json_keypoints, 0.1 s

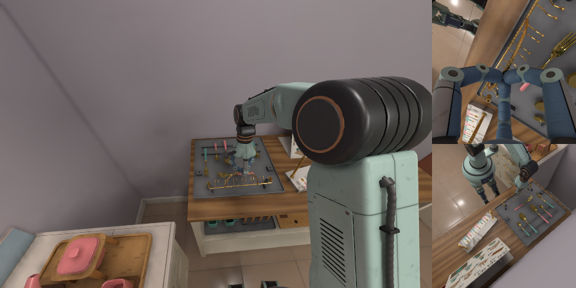R 429 72 145, -28 -1 -96, 96 1 -28, 2, tips 0 -11 132, 6 4 133, -7 5 133. Base. Head -3 44. Camera 55 205 673, 72 -4 -69, -6 -100 0
{"arm": {"points": [462.5, 72.8, 259.9, 418.6, 71.6, 147.7, 440.1, 71.9, 141.5], "thumb": [0.0, -11.0, 132.2], "index": [6.5, 4.5, 132.9], "middle": [-7.0, 5.0, 132.8]}, "base": [0.0, 0.0, 0.000], "head": [-0.058, 0.762]}

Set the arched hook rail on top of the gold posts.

{"arm": {"points": [462.6, 72.9, 265.9, 419.5, 71.6, 153.4, 439.2, 71.9, 147.7], "thumb": [0.0, -6.0, 129.2], "index": [0.5, 0.5, 127.9], "middle": [-1.0, 1.0, 127.8]}}
